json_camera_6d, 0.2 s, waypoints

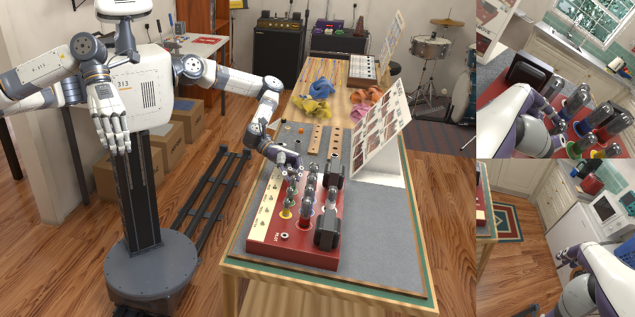R -296 -50 954, -2 86 51, 50 45 -74, 96, tips 15 -12 123, 21 106 124, 4 106 125, -13 107 122, -28 104 102. L 175 62 1225, 7 78 -62, -100 2 -9, 7, tips 15 -31 124, 15 -61 126, 7 -45 62, -10 -43 55, -22 -42 51. Base. Camera 788, 2 -86 -51
{"right": {"position": [-0.296, -0.050, 0.954], "rotation": [0.865, -0.246, 0.438, 0.502, 0.451, -0.738], "gripper": 0.096, "thumb": [0.015, -0.012, 0.123], "index": [0.021, 0.106, 0.124], "middle": [0.004, 0.106, 0.125], "ring": [-0.013, 0.107, 0.122], "little": [-0.028, 0.104, 0.102]}, "left": {"position": [0.175, 0.062, 1.225], "rotation": [0.061, -0.621, -0.782, -0.995, 0.021, -0.093], "gripper": 0.007, "thumb": [0.015, -0.031, 0.124], "index": [0.015, -0.061, 0.126], "middle": [0.007, -0.045, 0.062], "ring": [-0.010, -0.043, 0.055], "little": [-0.022, -0.042, 0.051]}, "base": [0.000, 0.000, 0.000]}

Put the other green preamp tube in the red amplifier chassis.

{"right": {"position": [-0.296, -0.050, 0.954], "rotation": [0.865, -0.246, 0.438, 0.502, 0.451, -0.738], "gripper": 0.096, "thumb": [0.015, -0.012, 0.123], "index": [0.021, 0.106, 0.124], "middle": [0.004, 0.106, 0.125], "ring": [-0.013, 0.107, 0.122], "little": [-0.028, 0.104, 0.102]}, "left": {"position": [0.175, 0.064, 1.226], "rotation": [0.061, -0.620, -0.782, -0.995, 0.020, -0.094], "gripper": 0.000, "thumb": [0.018, -0.057, 0.114], "index": [0.020, -0.035, 0.114], "middle": [0.006, -0.045, 0.064], "ring": [-0.010, -0.042, 0.057], "little": [-0.021, -0.041, 0.052]}, "base": [0.000, 0.000, 0.000]}
